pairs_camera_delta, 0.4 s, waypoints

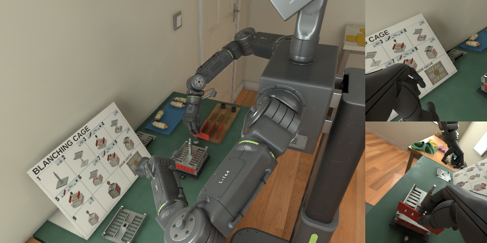R 63 40 1169, 27 85 46, -53 53 -66, 0, tips 13 35 105, 20 47 106, 5 46 105, -8 35 50, -18 35 45. L -107 178 988, 15 53 83, 80 43 -41, 19, tips 14 -18 91, 14 -61 92, 5 -37 62, -8 -34 55, -18 -33 50. Base. Camera 855, -5 -80 -59

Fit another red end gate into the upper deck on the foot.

R: position x=-13 y=+29 z=+0 rotation rx=-0.4 ry=-5.4 rz=-3.5 thumb thumb_x=+0 thumb_y=+7 thumb_z=-2 index index_x=+0 index_y=-3 index_z=-1 middle middle_x=+1 middle_y=-3 middle_z=-1 ring ring_x=+0 ring_y=+0 ring_z=+0 little little_x=+0 little_y=+0 little_z=+0 | L: position x=+0 y=+0 z=+0 thumb thumb_x=+0 thumb_y=+0 thumb_z=+0 index index_x=+0 index_y=+0 index_z=+0 middle middle_x=+0 middle_y=+0 middle_z=+0 ring ring_x=+0 ring_y=+0 ring_z=+0 little little_x=+0 little_y=+0 little_z=+0 | base forward=+0 left=+0 turn_left=+0.0
